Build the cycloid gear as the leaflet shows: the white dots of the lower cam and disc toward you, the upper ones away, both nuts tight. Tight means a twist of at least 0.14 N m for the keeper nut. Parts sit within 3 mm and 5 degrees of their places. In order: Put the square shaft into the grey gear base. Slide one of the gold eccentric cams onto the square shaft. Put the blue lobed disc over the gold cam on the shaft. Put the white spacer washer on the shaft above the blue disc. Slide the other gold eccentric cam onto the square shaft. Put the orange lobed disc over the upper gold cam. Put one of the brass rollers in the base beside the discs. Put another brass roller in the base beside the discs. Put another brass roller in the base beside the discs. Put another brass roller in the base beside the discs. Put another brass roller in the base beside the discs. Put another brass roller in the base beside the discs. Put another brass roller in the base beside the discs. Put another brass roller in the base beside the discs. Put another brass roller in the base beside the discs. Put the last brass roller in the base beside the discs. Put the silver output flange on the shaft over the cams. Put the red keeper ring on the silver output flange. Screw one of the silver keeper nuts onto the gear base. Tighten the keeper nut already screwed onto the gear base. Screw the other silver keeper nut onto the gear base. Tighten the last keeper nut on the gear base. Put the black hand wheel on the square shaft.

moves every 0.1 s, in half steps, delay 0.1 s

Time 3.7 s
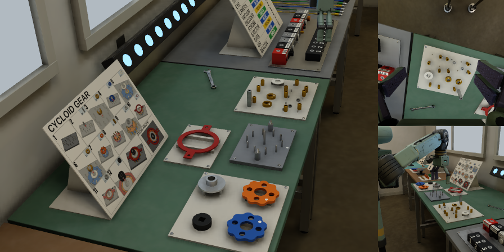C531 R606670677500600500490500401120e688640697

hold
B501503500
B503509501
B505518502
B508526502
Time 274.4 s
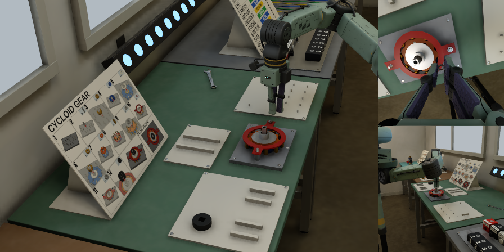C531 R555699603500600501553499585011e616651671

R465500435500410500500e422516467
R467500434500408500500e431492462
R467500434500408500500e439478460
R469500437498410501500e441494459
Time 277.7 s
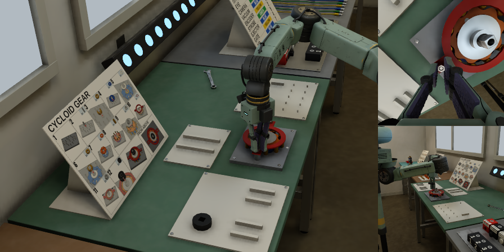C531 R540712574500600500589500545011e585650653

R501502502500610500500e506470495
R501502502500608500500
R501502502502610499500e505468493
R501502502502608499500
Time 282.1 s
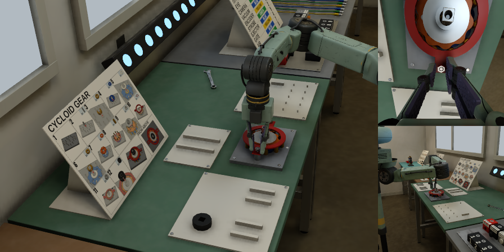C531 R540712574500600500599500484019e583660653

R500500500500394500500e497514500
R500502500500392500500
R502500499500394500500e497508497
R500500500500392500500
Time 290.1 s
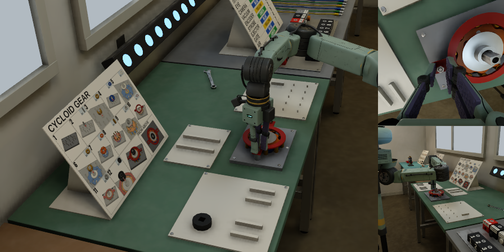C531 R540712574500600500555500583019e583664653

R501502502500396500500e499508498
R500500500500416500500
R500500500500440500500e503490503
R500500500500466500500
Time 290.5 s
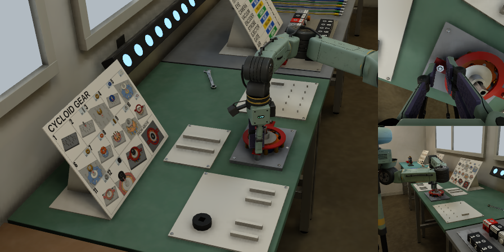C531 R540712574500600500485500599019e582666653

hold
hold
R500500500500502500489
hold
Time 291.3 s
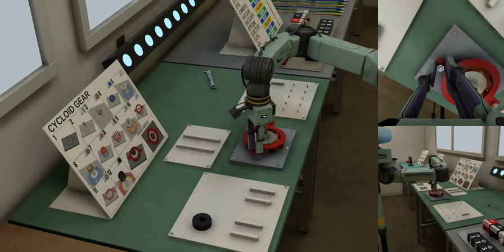C531 R540712574500600500471500596015e583665653

hold
hold
R498500501500500500495
hold
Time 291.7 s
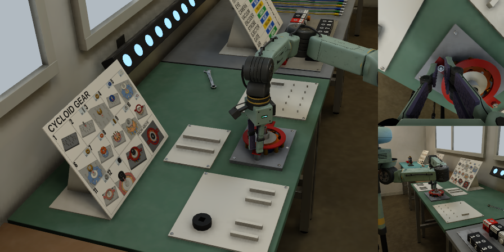C531 R540712574500600500471500596012e583665653

R498500501500504500500
R500500503500522500500
R500500503500546500500e502488499
R500500503502574499500
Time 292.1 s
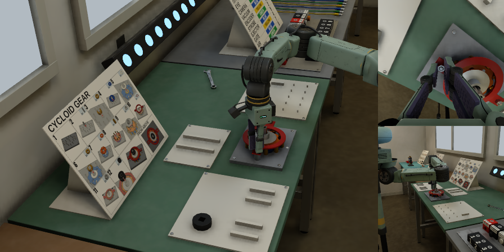C531 R540712574500600500482500598011e583665653

R500500503502596499500
R500500503503604500500e503482503
R500500503503608500500
R500500503500608500500e505480503
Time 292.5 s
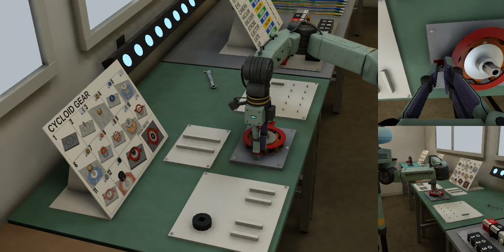C531 R540712574500600500550500587011e583662653

R500500503500608500500
R500500503502610499500e504480502
R500500503502608499500
R501500502502610499500e502474496
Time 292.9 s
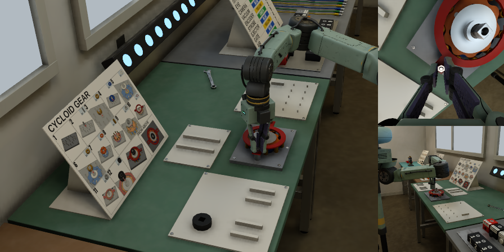C531 R540712574500600499597500524011e584658653

R501500502502608499500
R501500502502606499500
R501500502502608499500e503474497
R501500502502608499500
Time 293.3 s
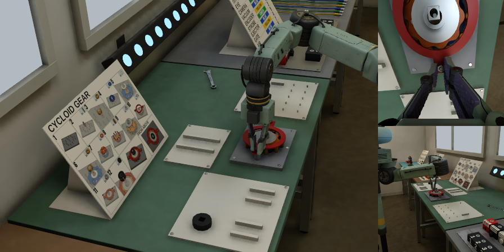C531 R540712574500600500584500446011e584654653

R501500502500608500500
R501500502500608500500e506474498
R501500502500608500500
R501500502502606499500e503472495
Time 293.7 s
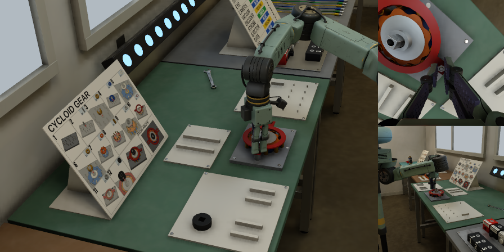C531 R540712574500600500520500402011e585649653

R500500500500608500500
R500500500500604500500e506470495
R500500500500606500500
R498500501500608500500
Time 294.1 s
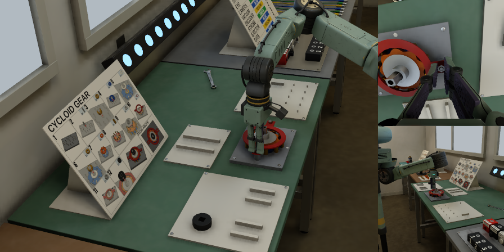C531 R540712574500600500443500418011e586643652

R498500501500608500500e500502500
R498500501500606500500
R498500501500604500500
R498500501503582500500
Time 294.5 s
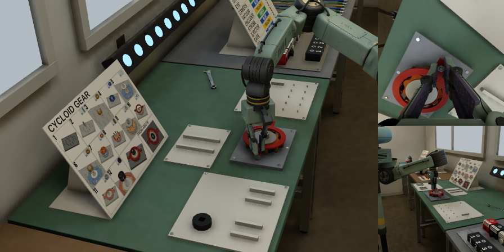C531 R540713574500600500401500486011e587641651

R498500501503558500500
R498500501500532500500
R500500503500512500500
hold
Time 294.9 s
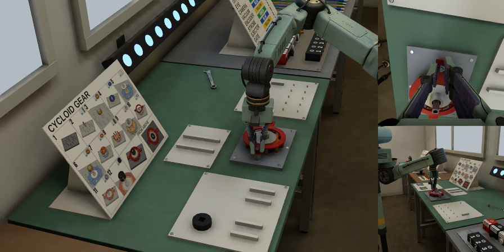C531 R540713574501600500403501523011e587638650

hold
R498500501501498502514
R498500501501498502508
hold
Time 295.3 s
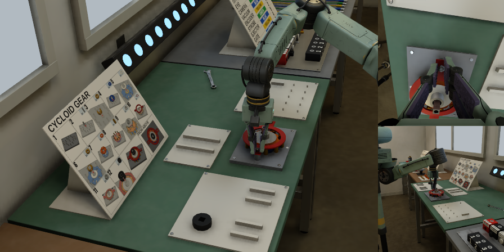C531 R540713574500600500403500523013e587638650

hold
R500500500500496500500
R500500500500478500500e500500500
R500500500500454500500
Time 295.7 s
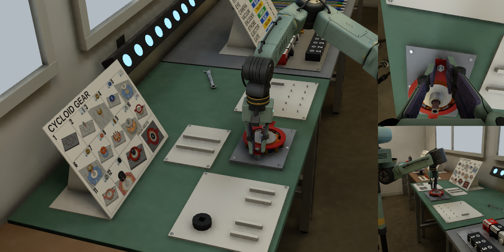C531 R540713574500600500402500520019e587638650

R500500500500426500500
R500500500500404500500e495528507
R500500500500396500500
R500500500500394500500e495528507
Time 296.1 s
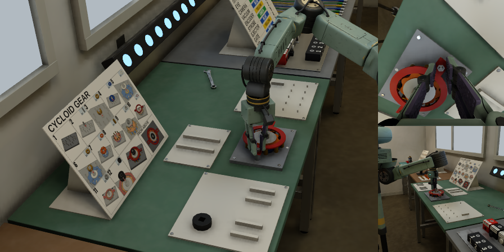C531 R540712574500600500408500461019e586642651

R500500500502392499500
R500500500502396499500e494522502
R500502500500394500500
R500500500500394500500e496520501
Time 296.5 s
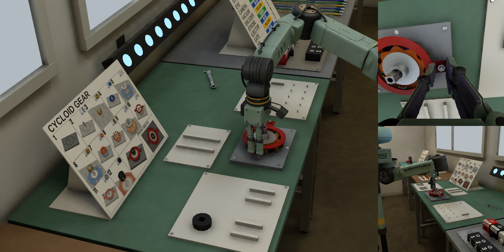C531 R540712574500600500464500407019e585648652

R500500500500394500500
R500500500500394500500e496520501
R500502500502396499500
R502500499500396500500e496516498
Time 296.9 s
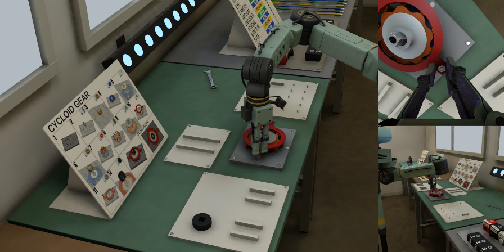C531 R540712575500600500543500410019e585653653

R500500500500394500500
R500500500500394500500
R500500500500394500500e496516498
R500500500500394500500
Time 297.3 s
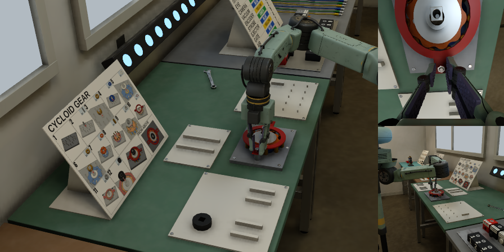C531 R540713574500600500595500468019e584658653

R500500500500396500500e498514501
R500500500500396500500
R500500500500396500500e496512495
R502500499500392500500
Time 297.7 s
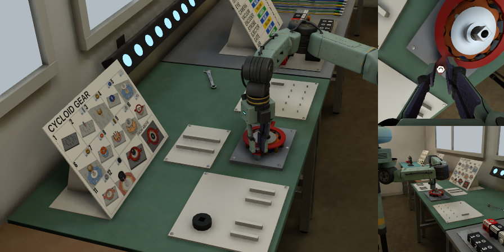C531 R540712574500600500589500545019e583661653

R500500500500392500500e496512495
R500500500500392500500
R500500500500394500500e497510500
R500500500500398500500
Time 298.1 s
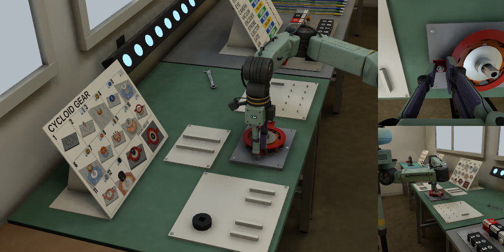C531 R540712574500600500529500596019e583665653

R500502500500416500500
R500504500500440500500
R498498501500468500500
R500498500
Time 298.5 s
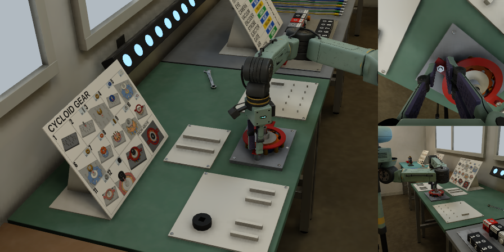C531 R540713574500600500473500596019e582667653

hold
R500500500500502500489
hold
hold
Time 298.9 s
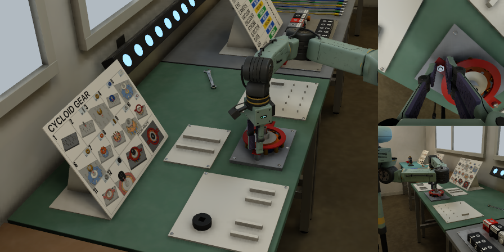C531 R540712574500600500472500596015e582667653

hold
hold
R500500503501500502496
R500500503501504502500
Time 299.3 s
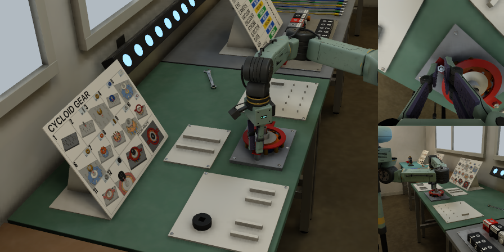C531 R540712574500600500472500596012e582667653

R500500503502522499500
R500500503502546499500e501488502
R500500503500574500500
R500500503501596502500e503482500
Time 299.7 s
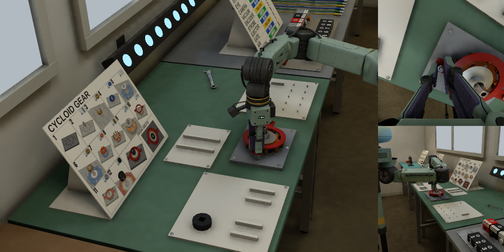C531 R540713574500600500496500600011e582666653

R500500503503606500504
R500500503502606499500
R500500503500606500500e504484505
R500500503500606500500
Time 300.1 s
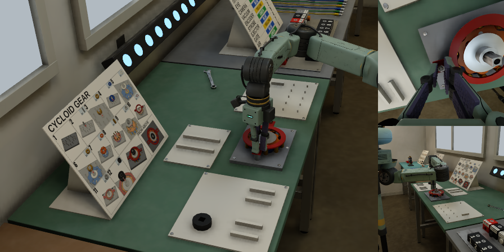C531 R540713574500600500568500574011e583664653

R500500503502606499500e502478499
R500500503502608499500
R501500502502608499500
R501500502500606500500e504482502
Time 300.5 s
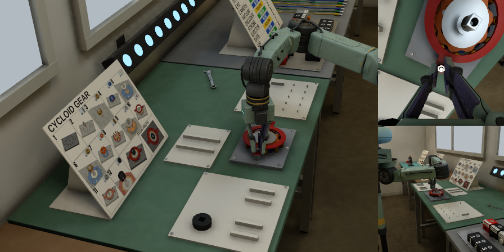C531 R540713574500600500600500503011e583660653

R501500502500608500500
R501500502502608499500e503480500
R501500502502608499500
R501500502502606499500e504474499
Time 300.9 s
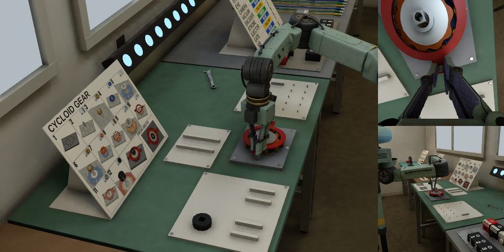C531 R540713574500600500571500429011e584657653

R501498502500606500500
R501498502500608500500
R500498500500608500500e504476499
R500498500500604500500
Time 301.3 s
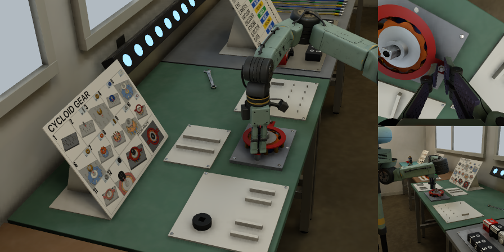C531 R540713574500600500498500400011e585653653

R500498500500606500500e505472496
R498498501500606500500
R498498501500604500500e506470495
R498498501500606500500
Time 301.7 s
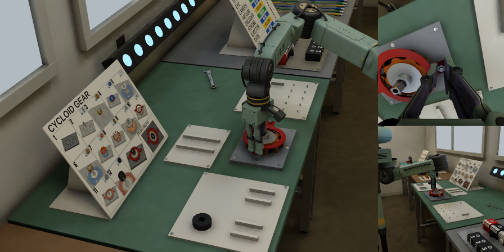C531 R540713574500600500427500431011e586647652

R498498501500608500500
R498498501502602499500e504466489
R498498501503582500500
R498498501501562502500
